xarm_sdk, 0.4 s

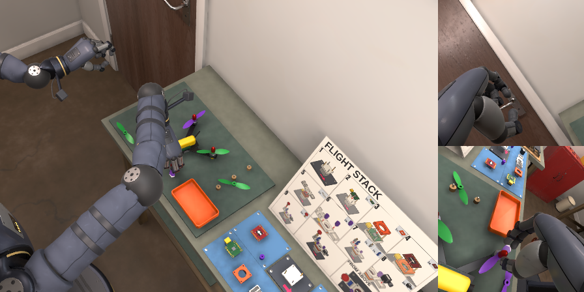R 570 -69 79, 0 0 -100, -25 -97 0, 20, tips 15 29 124, 24 65 125, 6 65 125, -10 40 66, -21 39 60. L 599 272 209, 80 -10 -59, -58 7 -81, 11, tips 17 -28 107, 18 -65 107, 6 -44 74, -10 -40 66, -21 -39 60. Camera 176 -637 1246, 39 38 -84, 76 -64 6
right.set_servo_cartesian([570.2, -69.0, 79.2, 180.0, 0.1, -14.7])
right.set_gripper_position(181)
right.move_thumb(15.0, 29.1, 124.4)
right.move_index(23.6, 64.6, 125.3)
right.move_middle(6.4, 64.6, 125.5)
right.move_ring(-9.9, 39.8, 66.0)
right.move_little(-21.3, 38.8, 59.6)
left.set_servo_cartesian([599.3, 271.5, 209.2, -125.8, -0.1, -97.1])
left.set_gripper_position(96)
left.move_thumb(17.1, -28.4, 106.7)
left.move_index(17.5, -64.9, 107.5)
left.move_middle(6.5, -43.6, 74.0)
left.move_ring(-9.7, -40.0, 66.2)
left.move_little(-21.4, -39.5, 59.6)

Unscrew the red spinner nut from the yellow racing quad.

right.set_servo_cartesian([570.3, -69.3, 61.2, 180.0, 0.0, -14.7])
right.set_gripper_position(185)
right.move_thumb(15.1, 28.3, 124.4)
right.move_index(23.6, 64.5, 125.3)
right.move_middle(6.4, 64.7, 125.5)
right.move_ring(-9.9, 39.8, 65.8)
right.move_little(-20.7, 38.8, 59.5)
left.set_servo_cartesian([599.1, 271.7, 209.5, -125.8, 0.0, -97.1])
left.set_gripper_position(99)
left.move_thumb(17.1, -28.3, 106.7)
left.move_index(17.4, -64.6, 107.5)
left.move_middle(6.5, -43.7, 74.2)
left.move_ring(-9.7, -40.1, 65.6)
left.move_little(-20.8, -39.6, 59.0)
